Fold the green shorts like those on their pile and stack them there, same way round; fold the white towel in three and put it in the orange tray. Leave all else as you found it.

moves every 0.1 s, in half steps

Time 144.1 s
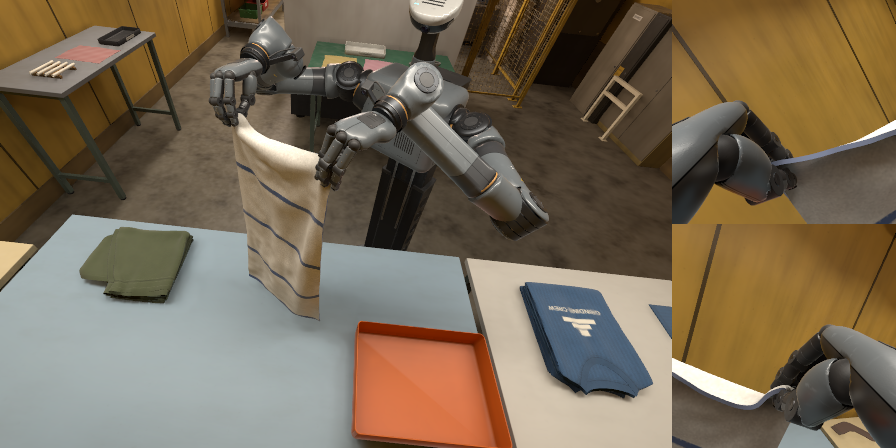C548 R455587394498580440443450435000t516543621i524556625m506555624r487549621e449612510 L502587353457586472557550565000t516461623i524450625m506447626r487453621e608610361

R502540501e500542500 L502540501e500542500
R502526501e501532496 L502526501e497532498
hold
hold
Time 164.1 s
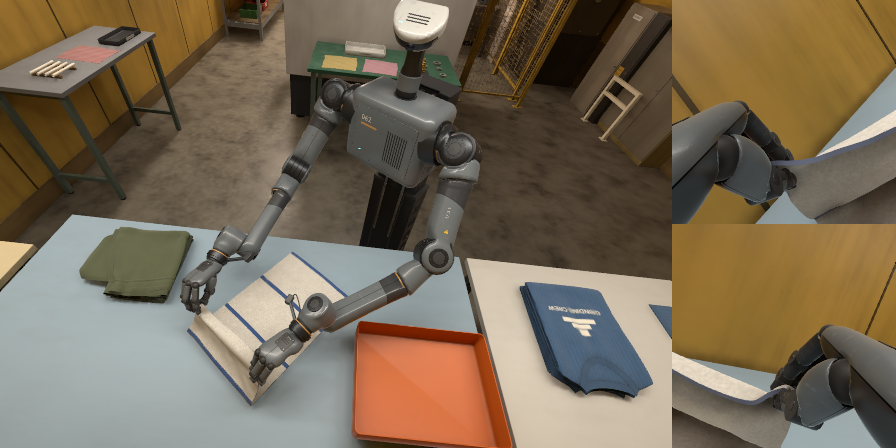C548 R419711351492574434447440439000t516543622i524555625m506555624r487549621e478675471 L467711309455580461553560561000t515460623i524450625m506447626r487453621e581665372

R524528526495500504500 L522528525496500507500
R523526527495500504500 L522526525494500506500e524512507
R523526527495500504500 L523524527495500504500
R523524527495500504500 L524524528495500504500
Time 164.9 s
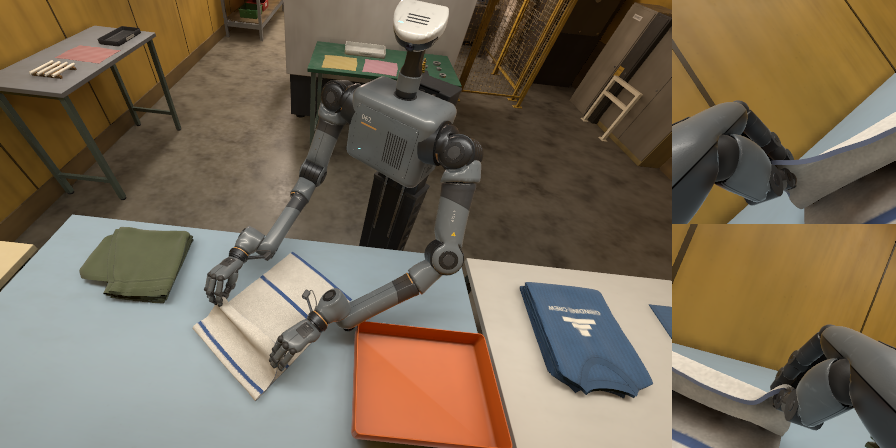C548 R429722363487569429451433444000t516543621i524555625m506555624r487549621e493684479 L477722321450574455548567556000t515460623i524450625m506447626r487453621e592671377

R525522527495500504500 L525522527496502502500
R524524528496500502500 L529530529496500502500
R525524524496500502500 L530540530
R522524517 L533546522500500500500
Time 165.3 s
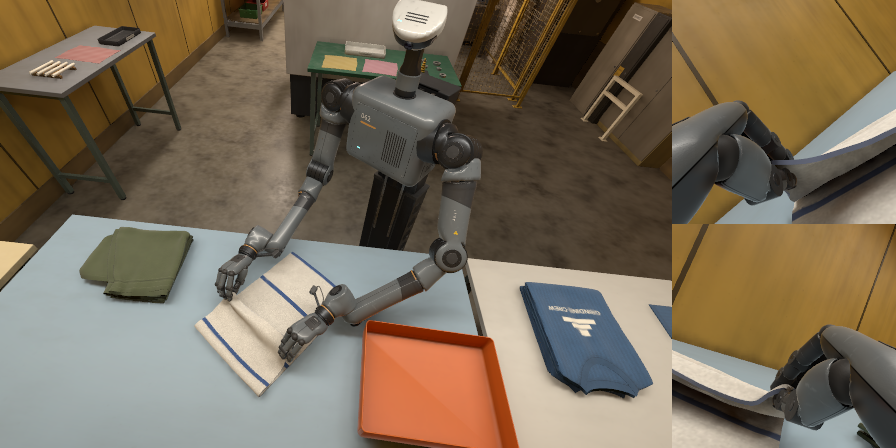C548 R434727370486567427453430446000t516543621i524555625m506555624r487549621e500686484 L482727328449572454547569555000t515460623i524450625m506447626r487453621e596673379

R521518512499500502500 L524520511498500503500
R517512514 L517514514
R509506516 L508506517
R502504511 L502500511499500502500
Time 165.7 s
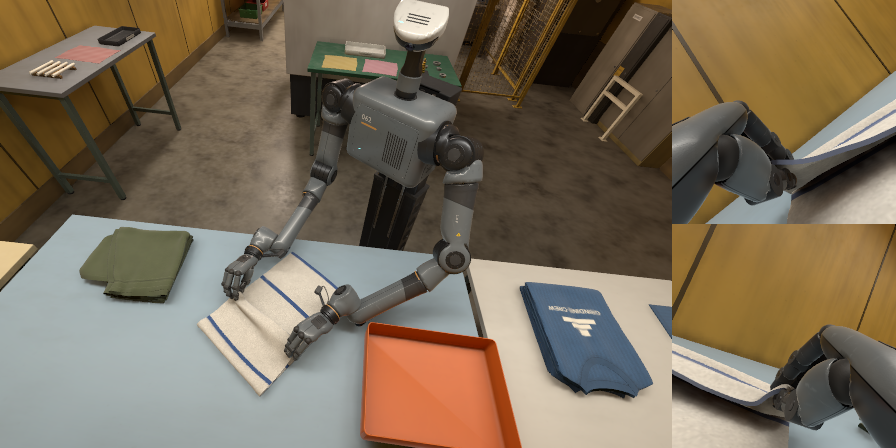C548 R437729372485566426453430446000t516543622i524555625m506555624r487549621e503687486 L486729330448571453547570554000t515460623i524450625m506447626r487453621e599674380

R501502503499500502500
hold
R501500498500500500500
R499500502 L500500500
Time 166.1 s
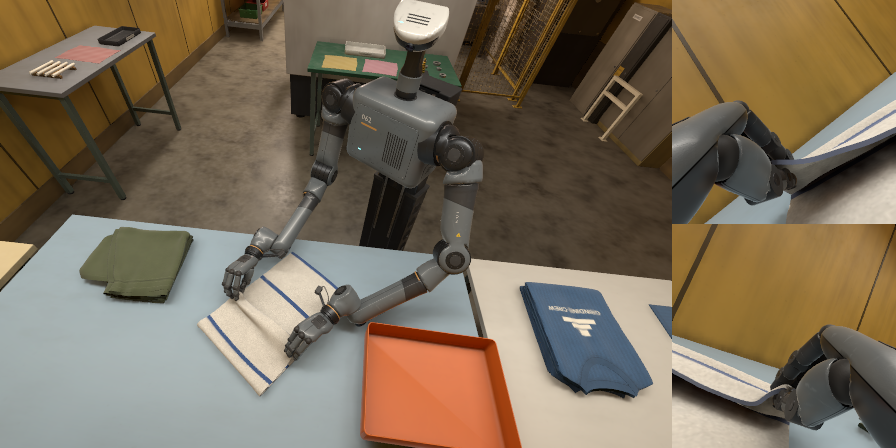C548 R437729372485566426454429446000t516543621i524555625m506555624r487549621e504687486 L486730330447571453546571554000t515460623i524450625m506447626r487453621e599674380

hold
R501502503 L501500503
R503502502 L503502502
R504504505501500498500 L507506504501500498500
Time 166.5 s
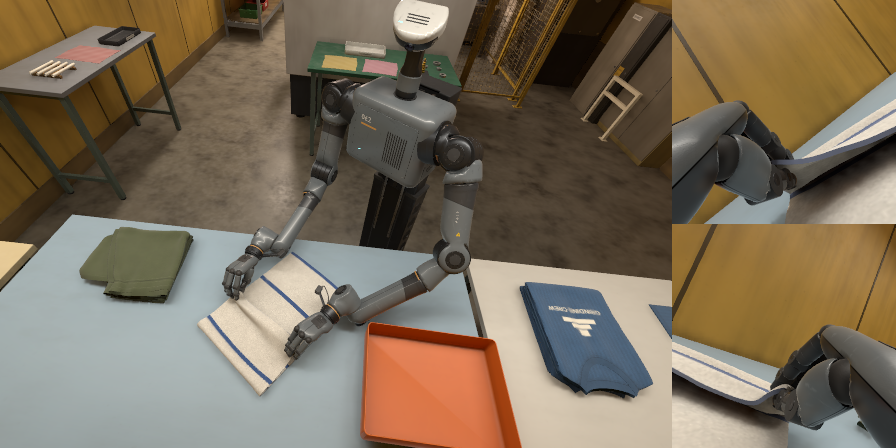C548 R438730372485566426453430446000t516543622i524555625m506555624r487549621e504687486 L486730330448571453546570554000t515460623i524450625m506447626r487453621e600674380

R506506506 L507506507
R506506509 L508506510
R506506509 L506506509
R504506508501498498500 L506504506
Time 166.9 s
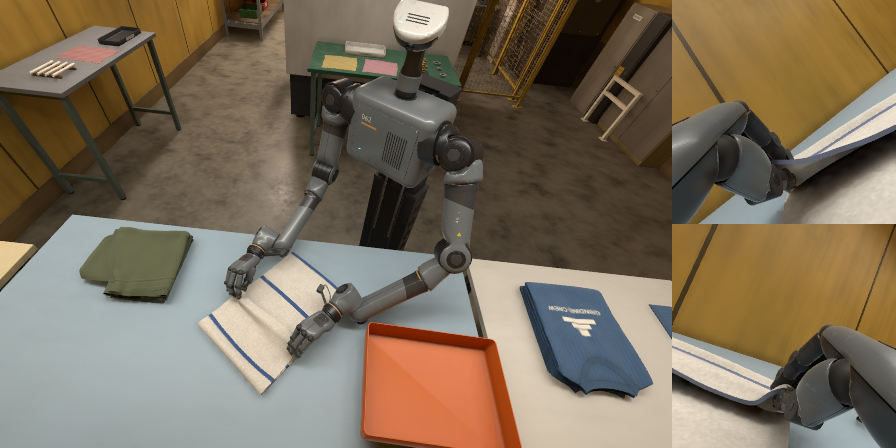C548 R439731374486566427453430446000t516543622i524555625m506555624r487549621e505688488 L487731332448571453547570554000t515460623i524450625m506447626r487453621e601674381

R504504505 L503502502501502498500
R502500501500500500500 L502502501
L500500500500500500500
R500500500
hold
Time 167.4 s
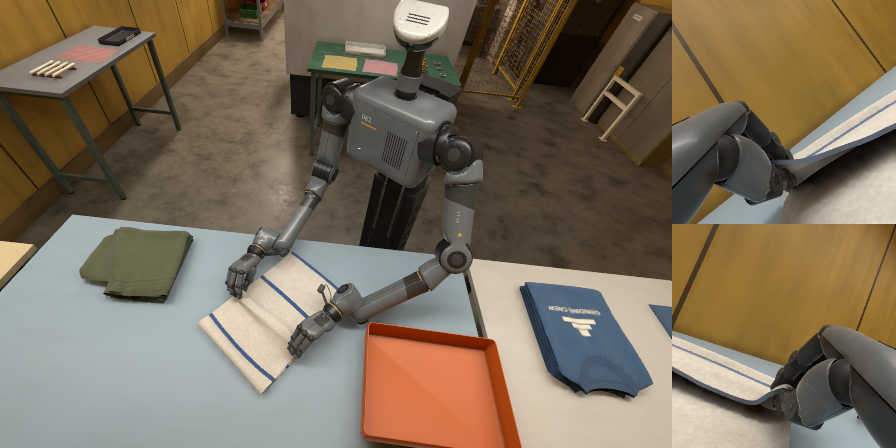C548 R439732374486567427453431446000t516543621i524555625m506555624r487549621e505688488 L488732332448572453547569554000t515460623i524450625m506447626r487453621e601674381

Rt506531483m500489495 Lt507464480i498524488m500515492
Rt504520490i499486493m500494497r500504500 Lt505475488i499514493m500508494r500495500
Rt501500499i500500498m500503499r499511500 Lt503496497i500497499m500496498r499493499
Rt501487502i501509500m500509500r499509499 Lt502509500i501489500m500489498r499488500
Rt501485502i501509500m500509500r499511500 Lt502512501i501486500m500489499r499487500
